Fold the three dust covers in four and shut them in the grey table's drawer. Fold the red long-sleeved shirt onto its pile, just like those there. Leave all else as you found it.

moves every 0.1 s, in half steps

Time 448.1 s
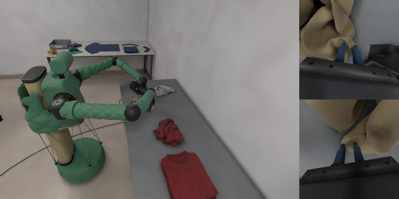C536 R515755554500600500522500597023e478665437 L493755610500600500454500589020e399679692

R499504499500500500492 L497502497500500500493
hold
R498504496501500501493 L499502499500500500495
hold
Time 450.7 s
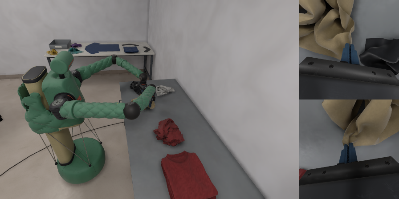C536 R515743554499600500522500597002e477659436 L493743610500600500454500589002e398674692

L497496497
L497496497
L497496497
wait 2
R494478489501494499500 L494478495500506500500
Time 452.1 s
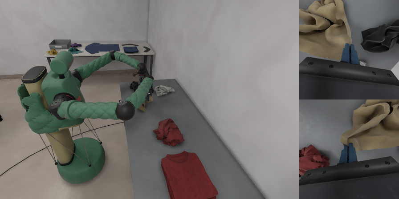C536 R507711540500600500483500598002e469646419 L488711605500600500487500599002e396661691

R476402457500466500500e480476469 L479400484501528501500e506466487
R475402459500470500500e480476471 L476398484501524501500e506466487
R472402462500476500500e480476477 L475404483500520500500e506470487
R475400462500478500500e482476478 L475400486500518500500e504466487
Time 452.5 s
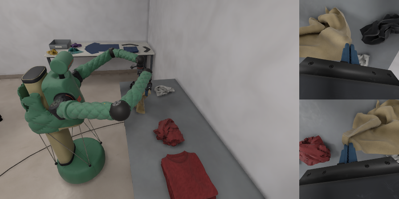C536 R503692532500600501462500593002e463639411 L484690602500600500504500600002e395653690

R474402463500478500500e482476481 L472404486500518500500e505468486
R474402463499478501500e482476484 L472402486499518501500e505466486
R474402463499478501500e484478485 L471404485499518501500e506466484
R474402463500478500500e482478487 L472402486501518501500e508466483
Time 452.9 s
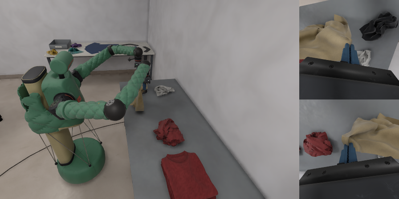C536 R498674525500600500450500586002e458633405 L480674600500600500516500599002e393645688

R473404465500478500500e482478487 L474404484503518500500e509466481
R472400462500478500500e482478490 L474402484500518500500e507466480
R474400463500478500500e484478491 L471402485500518500500e496448478
R473402465499478499500e484478494 L469404486500518500500e489436477
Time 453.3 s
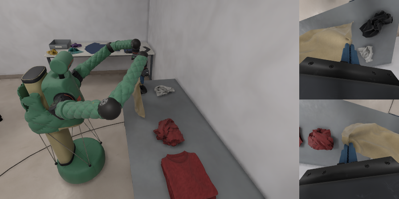C536 R493652517500600501435499576002e452627401 L474652596500600500530500595002e392636685

R473400465499478499500e481472497 L471400485500518500500e493442475
R471400463500478500500e467452495 L472402486500518500500e501458474
R475406465499480501500e457440494 L474408487500518500500e509468475
R478420470499482501500e459442498 L477422490500514500500e507472477
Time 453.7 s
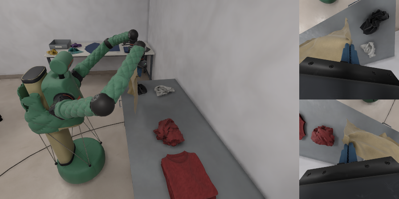C536 R487633510500600501424500565002e444618398 L468633594500600500542500591002e390625680

R483440480500486500500e476464503 L480440493500510500500e499468480
R490468491 L490470496e499478486
L496488499500502500500
hold
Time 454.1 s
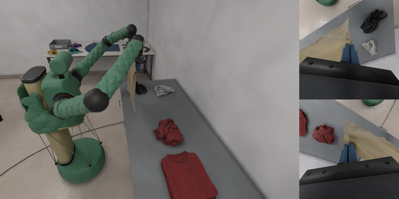C536 R485625507500600501420500561002e440612397 L466625592500600500546500589002e388619678

hold
hold
hold
R493496499 L494496500
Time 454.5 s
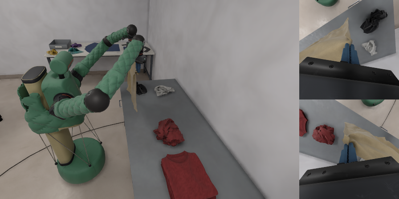C536 R485625507500600501421500561002e440612397 L466625593500600500546500589002e388619678

R494496500 L496496502
R494496500
hold
hold
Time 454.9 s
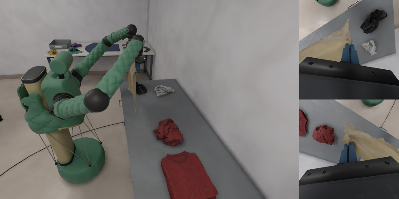C536 R485625507500600501421500561002e440612397 L466625593500600500546500589002e388620678

hold
hold
hold
hold
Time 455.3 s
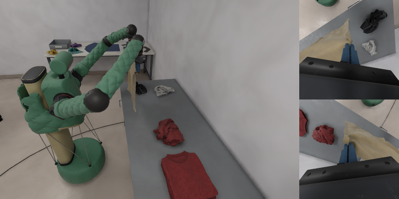C536 R485625507500600501421500561002e440612397 L466625593500600500546500589002e388620678

hold
hold
hold
hold
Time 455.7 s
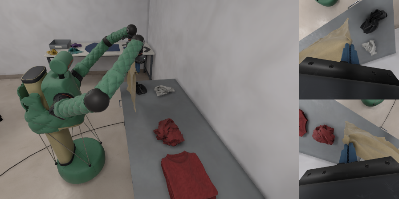C536 R485625507500600501421500561002e440612397 L466625593500600500546500589002e388620678

hold
hold
hold
hold
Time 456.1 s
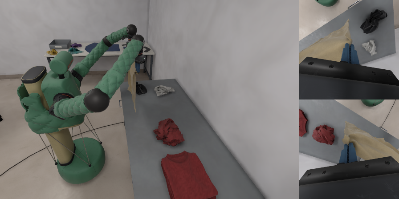C536 R485625507500600501421500561002e440612397 L466625593500600500546500589002e388620678

hold
R491512495 L490514496
R484530488 L482532490
R475552477 L473552482
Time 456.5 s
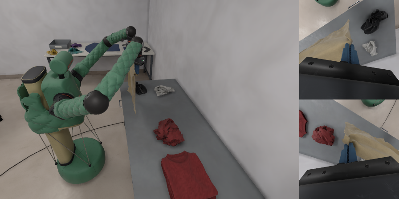C536 R483629506500600500421500561002e440614395 L464630592500600500546500589002e388621680

R469568472e498534463 L466566475e502526515
R466576469e496538459 L465574474e501528517
R467576471e496540462 L466576475e504530517
R482574478e504540471 L481574483e511534512
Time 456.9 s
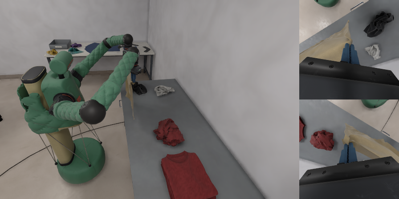C536 R477645500500600501421500561002e438621385 L458645587500600500546500589002e386626683

R496574486 L497576489e516536509
R515572498 L517574499e522536506
R531572504 L534572507e526538504
R543572509 L543572512e528540501
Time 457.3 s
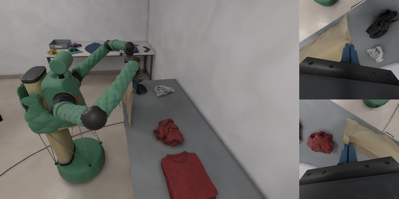C536 R482660499499600500421499561002e439628382 L462660586500600500546500589002e389632685

R549570511 L547570513e531540498
R552566514 L550568513e531538495
R552562514 L553564513e532536494
R555566514 L555564514e535536491
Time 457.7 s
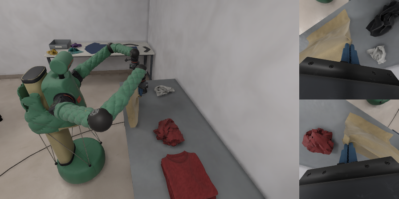C536 R493675502499600500421499561002e445633385 L474675589500600500546500589002e394639685

R560560514 L559562515e536536489
R560560514 L559560515e538538488
R560560514 L559560515e537536485
R559560515 L562560515e537534485
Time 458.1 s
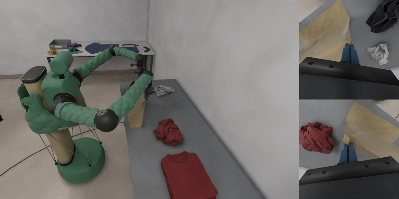C536 R506688505499600500421499561002e451638390 L486688592499600500546500589002e399645684

R559560515 L562558515e536532484
R559558515 L559558515
R560558514 L559560515
R562558515 L559560515
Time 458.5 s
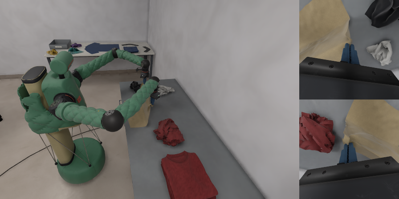C536 R518700508499600500421499561002e457644395 L499701595499600500546500589002e405651681

R562560515e537530546 L562560515
R562560515 L562560515
R560558514 L559558515
R559558515 L559558515e539530471
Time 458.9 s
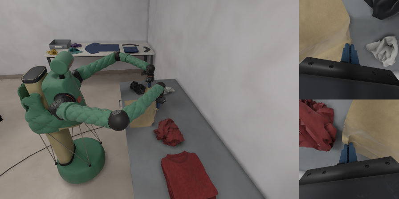C536 R532714511499600500421499561002e463649403 L512714598499600500546501589002e412658677

R559560515 L560558514e543532466
R559558515 L560556514
R559558512 L560558514
R560558514e533540559 L560560516
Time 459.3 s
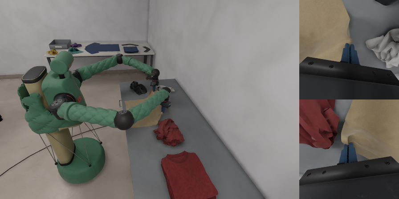C536 R544726513499600500421499561002e468656411 L525726600499600500546501589002e419664672

R557554514e532536561 L556556512
R545544513 L546544509501502499500e538592470
R530528508 L527524506501500499500e530612478
R523522507 L509516508
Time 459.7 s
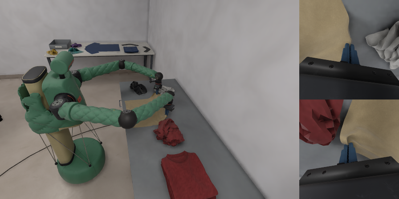C536 R554736516499600500421499561002e472661418 L534735602500600500546500589002e424678668

R522520506
R520518505 L497494503
R511512502 L497496500
hold
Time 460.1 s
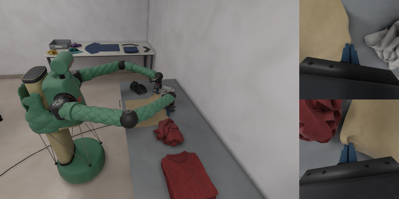C536 R557739517500600501421499561002e474664421 L534735603500600500546500589002e424680668

hold
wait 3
R500496500
R503498500
hold
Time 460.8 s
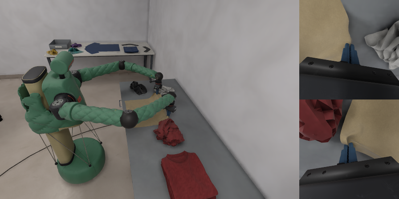C536 R558739517500600501421499561002e474664422 L534735603500600500546500589002e425680668

hold
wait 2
L497498500
Re508504521 Le512506487
R497498500e510500522 Le512500487
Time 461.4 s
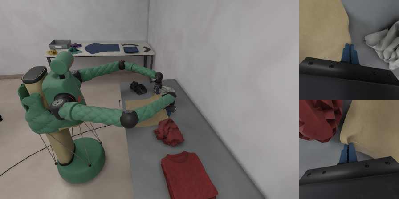C536 R558739516500600501421499561002e474663422 L534736603500600500546500589002e425680668

Re510498522 Le511494488
Re511500521 Le512496487
Re511496521 Le512494487
Re513492522 Le512488487
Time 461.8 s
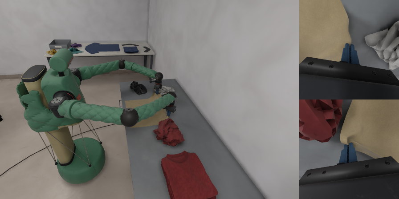C536 R558739517500600501421499561002e475660422 L534735603500600500546500589002e425677668

Re511492523 Le512488487
Re511494523 Le512490487
Re510496522 Le513486485
Re511498523 Le512480484
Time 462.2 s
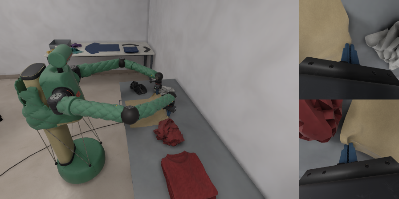C536 R558739517500600501421499561002e475656423 L534736603500600500546500589002e425672668

Re511498523 Le513476485
Re511496523 Le512478484
Re511492526 Le513478482
R499494499e510494525 L497496500e513484482
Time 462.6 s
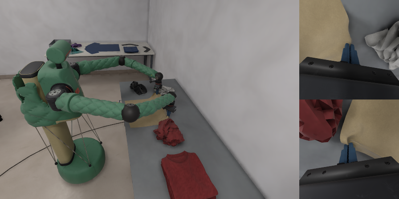C536 R558739517500600501421499561002e476652423 L534736603500600500546500589002e425666668

Re508502524 Le513494482
R497496500
hold
hold
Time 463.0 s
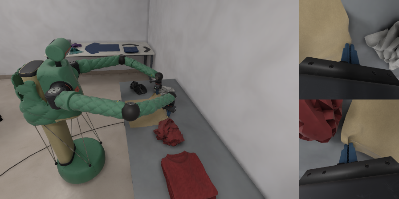C536 R558740517500600501421499561002e476650424 L534736603500600500546500589002e425664667

hold
hold
hold
R487488496500500497500 L486488498500498497500
R474476493500502494500 L473480494501496493500
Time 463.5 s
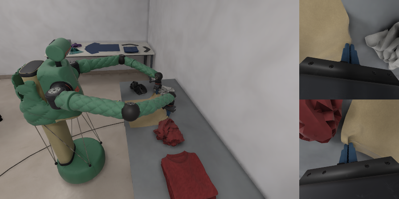C536 R557738516501600501421500561002e476650423 L532735602501600500545499589002e424663668

R457462488501504490500 L456468493501496490500
R444454488502506489500 L446460489502496489500
R440450486504506487500e484476461 L438456488504494487500
R441452488504506490500e482476463 L438460485504494487500
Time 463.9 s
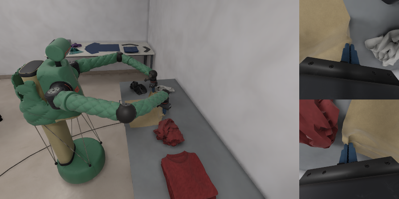C536 R546730514510599502424506564002e471643412 L521727600510599502541494591002e417660676

R443456486504506490500e482478466 L440464486502494489500
R441462485502506489500 L441468488502494489500
R438464485504506487500 L437472487502494486500
R435470485504506487500 L436478488502494486500
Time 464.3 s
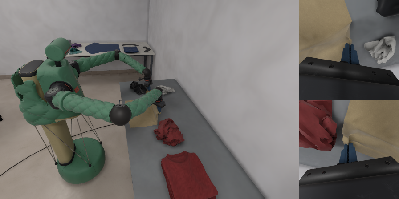C536 R534722511519598504427511568002e466638402 L509721597520598505536488592002e410656683

R434476484505504486500 L433484485502494483500e468492527
R435484485505502483500e478494464 L434488487503496481500e473496524
R434490484505504480500 L433494485503496479500
R431496484506504478500 L431502484503496479500
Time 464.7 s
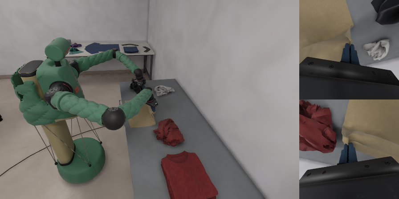C536 R521720508532595507431518570002e459635391 L496720594533594507531482593002e402655689

R430506483506504478500 L431510487503496479500
R433510485506502478500e481518467 L434510487505498480500
R435516485507502480500e483518474 L437516487505498480500
R435520485506502481500 L440520486503498481500
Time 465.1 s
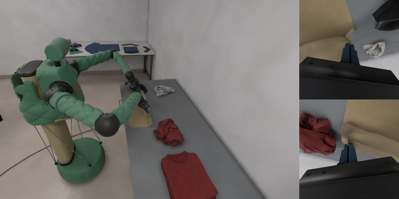C536 R507723505546588511436524573002e454638382 L483723591547588510526475593002e396658694

R437526484505504483500 L438528488502496483500
R438530485505504483500 L441530488502496483500
R443536486505502483500 L444536488502498483500
R443540486505502483500e495538485 L444540488502498483500
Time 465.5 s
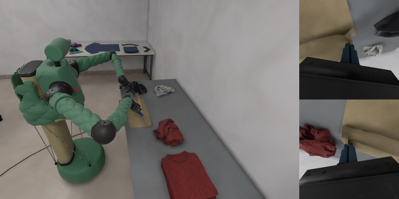C536 R495730502556582513440529575002e450645376 L471730589557582512521471593002e392664696

R444542488506502484500e497540492 L446542489502498483500
R443544486506502484500e495548490 L443544489503498481500
R443544486505502483500e497554492 L443544489503496481500
R445544486505502483500e498552496 L446542489502496483500
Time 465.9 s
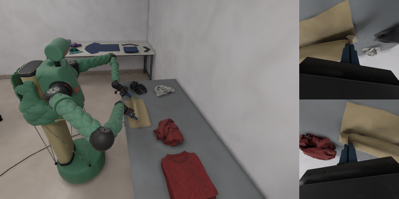C536 R484739499566574515445533577002e448654373 L460739586566573515516467593002e390673697

R456534490505502486500e501540499 L456534490502498489500e501528499
R467522492504502490500 L468522493502498491500e504524496
R480512495 L481512497e503518497
Le500512500
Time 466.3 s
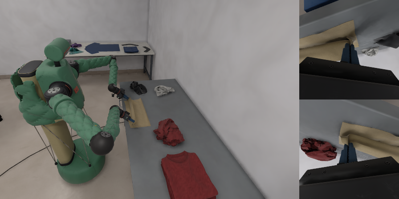C536 R478744498570570516448534578002e447661372 L455744585570570516513466593002e390679696

R499496501
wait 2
L497496500
L499496501
L501498501
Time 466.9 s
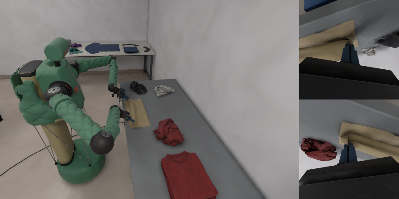C536 R478744498570570516448534578002e447661372 L455744585570570516513466593002e390678696

hold
hold
hold
R497504500 L496504502
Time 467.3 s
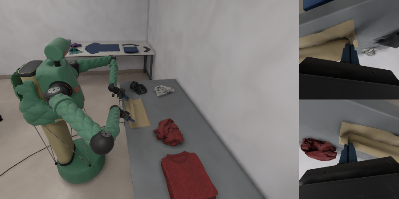C536 R478744498570570516448534578002e447661372 L455744585570570516513466593002e390678696

R494510500 L493510502
R492520500 L492518500
R490522502 L492524500
R490522502 L492524500
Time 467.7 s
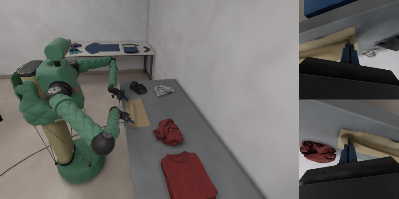C536 R477748498570570516448534578002e448663373 L454748585570570516513465593002e390681696

R492516500 L493516502
L496506502
R497500500
Re506498508
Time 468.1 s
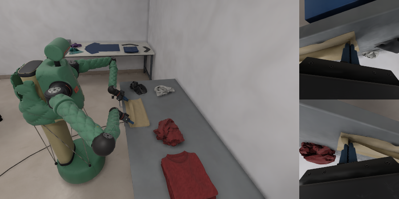C536 R477750498570570516448534578002e448665373 L454750585570570516513466593002e390682696

hold
hold
R499498499500500500524 L497498500500500497524
hold
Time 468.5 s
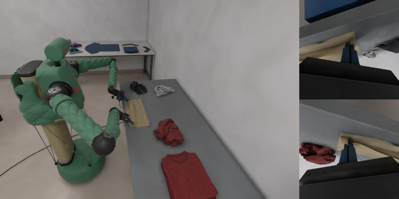C536 R477750498570570516448534578002e449665373 L454750585570569516513465593002e389682696

L497498500500500500500
hold
hold
hold
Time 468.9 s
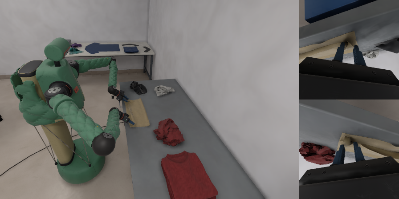C536 R477750498570570516448534578026e449665373 L454750585570570516513466593026e389682696

R496496502 L497496500
R491494498499502504500 L492494500497500506500
R484490494498502511500 L483490501495498512500
R475484491497504521500e497472497 L474486499493496520500e496492502
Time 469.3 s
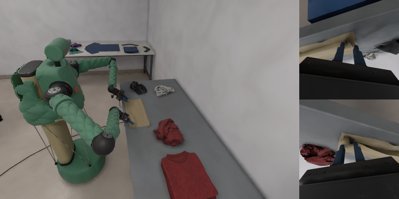C536 R475750497567572515447533578026e448664373 L452749586567573515514468594026e389681696

R471480490497504530500e496464496 L469482499490494526500e497472506
R474472490498506533500 L472472499489494530500
R481464491497510530504 L479464503487492529504
R491454495499514528500 L486456504486486528500
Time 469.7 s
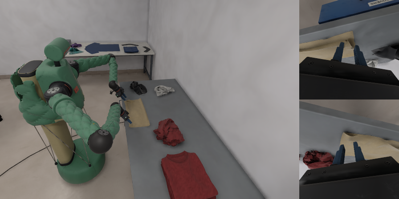C536 R470744495549586510446522581026e446656371 L447744585549586511514479597030e388675698

R501444499500518530507e502456507 L496444507487482526503
R507438498502520528500e500454506 L503438508489482525500
R511434499500520527503 L506434508489480525503
R511436499500518527500 L505436507487480523500
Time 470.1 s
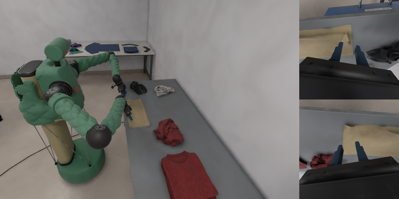C536 R472731495533594505454511588036e446647371 L448731587531594509504489599036e387667699

R511434499500518527503 L505434507487480523503
R511434499500520527500 L505434507487480523500
R510434501499520526500e508468515 L505436507490482523500
R507446501500516521500e506474511 L505446507491486519500
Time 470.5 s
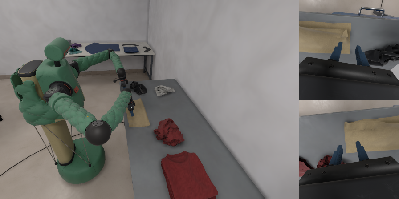C536 R475719495515599502465503594039e445641372 L449719588515599504492497600039e387661699

R504460501499510516500e506484508 L502460504494490513500
R503478500500506508500e506494508 L500478503496492507500
R500490500
hold
